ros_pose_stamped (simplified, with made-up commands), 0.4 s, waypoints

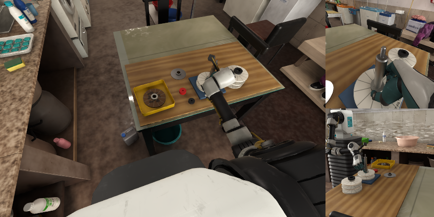R 511 -462 80, 47 16 -87, 33 -94 0, 21, tips 17 20 124, 15 68 126, 6 45 63, -10 43 56, -22 41 51. Base. Camera 69 -26 670, 48 -16 -86, -31 -95 1
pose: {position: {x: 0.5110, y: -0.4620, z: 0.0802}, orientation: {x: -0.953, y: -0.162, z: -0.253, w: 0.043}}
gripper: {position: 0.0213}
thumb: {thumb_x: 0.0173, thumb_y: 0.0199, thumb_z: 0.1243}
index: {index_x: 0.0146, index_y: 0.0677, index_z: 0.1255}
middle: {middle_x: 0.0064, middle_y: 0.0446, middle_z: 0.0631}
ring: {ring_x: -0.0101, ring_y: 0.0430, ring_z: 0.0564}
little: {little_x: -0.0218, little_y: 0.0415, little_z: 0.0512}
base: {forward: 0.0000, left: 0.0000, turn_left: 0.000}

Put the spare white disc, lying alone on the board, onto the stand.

pose: {position: {x: 0.5109, y: -0.4616, z: 0.0773}, orientation: {x: -0.953, y: -0.162, z: -0.253, w: 0.042}}
gripper: {position: 0.0062}
thumb: {thumb_x: 0.0178, thumb_y: 0.0326, thumb_z: 0.1224}
index: {index_x: 0.0162, index_y: 0.0562, index_z: 0.1224}
middle: {middle_x: 0.0064, middle_y: 0.0446, middle_z: 0.0630}
ring: {ring_x: -0.0102, ring_y: 0.0428, ring_z: 0.0561}
little: {little_x: -0.0220, little_y: 0.0415, little_z: 0.0509}
